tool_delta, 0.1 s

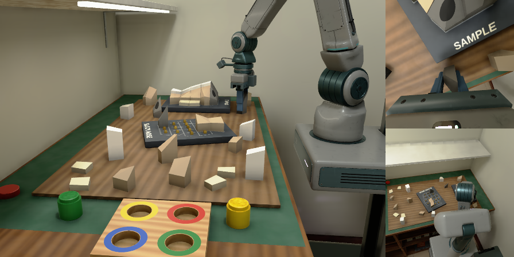R 173 301 1220, 0 100 0, 48 0 88, 26. Base. Camera 334, 0 30 95, 100 0 0

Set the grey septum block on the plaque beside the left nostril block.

R500500492500500500474 B500500500
